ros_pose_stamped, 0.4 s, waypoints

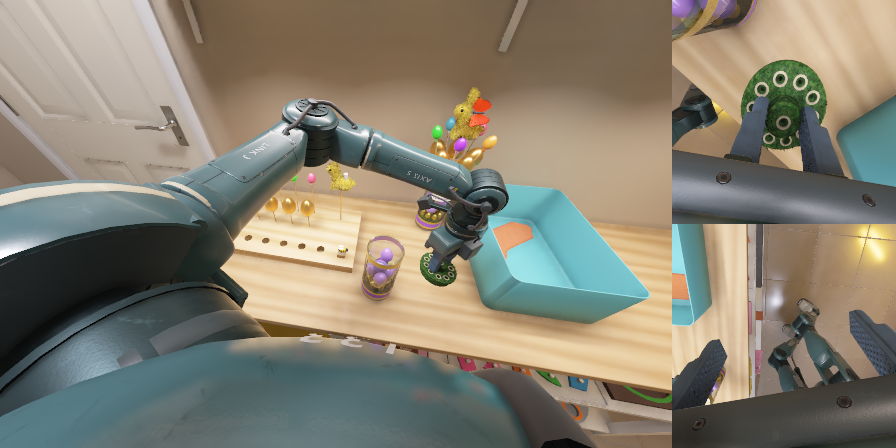R 409 -378 484, -1 0 -100, -70 -72 1, 110. L 475 34 163, 1 1 -100, 91 -42 1, 28. Base. Head 37 46. Camera 94 48 600, 56 42 -72, 60 -80 0
right_pose: {position: {x: 0.4092, y: -0.3776, z: 0.4844}, orientation: {x: 0.926, y: -0.377, z: -0.003, w: 0.002}}
right_gripper: {position: 0.1100}
left_pose: {position: {x: 0.4754, y: 0.0344, z: 0.1626}, orientation: {x: 0.844, y: 0.537, z: 0.006, w: 0.000}}
left_gripper: {position: 0.0282}
base: {forward: 0.0000, left: 0.0000, turn_left: 0.000}
head: {pan: 0.647, tilt: 0.801}

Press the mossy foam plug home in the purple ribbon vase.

right_pose: {position: {x: 0.4093, y: -0.3772, z: 0.4842}, orientation: {x: 0.926, y: -0.377, z: -0.003, w: 0.002}}
left_pose: {position: {x: 0.4927, y: 0.0784, z: 0.2464}, orientation: {x: 0.863, y: 0.505, z: 0.005, w: -0.003}}
left_gripper: {position: 0.0263}
base: {forward: -0.0001, left: -0.0001, turn_left: 0.000}
